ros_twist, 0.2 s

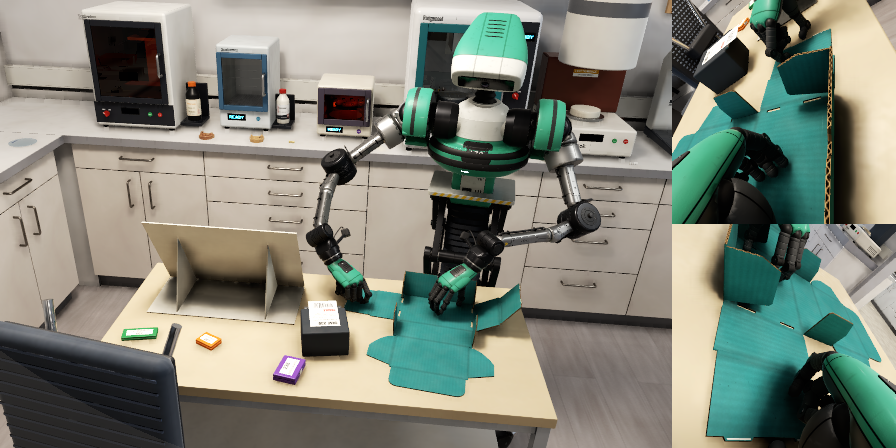R 493 -289 841, 2 7 -100, 39 92 7, 28, tips 16 17 107, 16 77 107, 6 44 74, -10 40 66, -22 39 59. L 448 -21 857, 0 0 -100, -56 83 0, 64, tips 15 -7 124, 21 -88 125, 4 -85 124, -13 -88 121, -27 -89 109. Base. Camera 1912 16 1818, -87 -22 -45, -26 96 3

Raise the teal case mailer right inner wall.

right_twist: {linear: {x: -0.001, y: -0.002, z: -0.015}, angular: {x: 0.00, y: 0.00, z: 0.00}}
right_gripper: {position: 0.028}
right_thumb: {thumb_x: 0.000, thumb_y: 0.000, thumb_z: 0.000}
right_index: {index_x: 0.000, index_y: 0.000, index_z: 0.000}
right_middle: {middle_x: 0.000, middle_y: 0.000, middle_z: 0.000}
right_ring: {ring_x: 0.000, ring_y: 0.000, ring_z: 0.000}
right_little: {little_x: 0.000, little_y: 0.000, little_z: 0.000}
left_twist: {linear: {x: 0.000, y: 0.000, z: 0.000}, angular: {x: 0.00, y: 0.00, z: 0.00}}
left_gripper: {position: 0.064}
left_thumb: {thumb_x: 0.000, thumb_y: 0.000, thumb_z: 0.000}
left_index: {index_x: 0.000, index_y: 0.000, index_z: 0.000}
left_middle: {middle_x: 0.000, middle_y: 0.000, middle_z: 0.000}
left_ring: {ring_x: 0.000, ring_y: 0.000, ring_z: 0.000}
left_little: {little_x: 0.000, little_y: 0.000, little_z: 0.000}
cmd_vel: {linear: {x: 0.000, y: 0.000}, angular: {z: 0.00}}
